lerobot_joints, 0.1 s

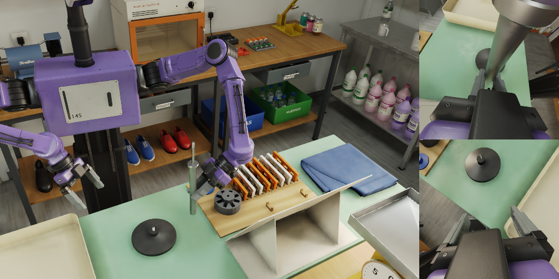R joints 125 46 45 140 50 41 -136, 391 -61 130, 35 44 -83, 78 -62 -1, 94. L joints 138 43 6 95 37 -64 -101, 520 254 162, 10 -79 -61, -99 -13 1, 21. Torso joints 824. Base. Camera 1311 -13 1006, -75 29 -60, 34 94 3
{"right_j1.pos": 124.5, "right_j2.pos": 46.2, "right_j3.pos": 45.2, "right_j4.pos": 140.1, "right_j5.pos": 50.2, "right_j6.pos": 41.0, "right_j7.pos": -136.0, "right_grip.pos": 100, "left_j1.pos": 137.5, "left_j2.pos": 42.6, "left_j3.pos": 5.6, "left_j4.pos": 94.9, "left_j5.pos": 36.6, "left_j6.pos": -63.7, "left_j7.pos": -101.1, "left_grip.pos": 22, "t1.pos": 824.5, "forward.pos": 0.0, "left.pos": 0.0, "turn_left.pos": 0.0}

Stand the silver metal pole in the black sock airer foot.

{"right_j1.pos": 124.6, "right_j2.pos": 46.2, "right_j3.pos": 45.3, "right_j4.pos": 140.2, "right_j5.pos": 50.2, "right_j6.pos": 41.0, "right_j7.pos": -136.0, "right_grip.pos": 100, "left_j1.pos": 136.3, "left_j2.pos": 40.8, "left_j3.pos": 8.7, "left_j4.pos": 98.2, "left_j5.pos": 37.2, "left_j6.pos": -58.2, "left_j7.pos": -102.8, "left_grip.pos": 0, "t1.pos": 824.1, "forward.pos": 0.0, "left.pos": 0.0, "turn_left.pos": 0.0}
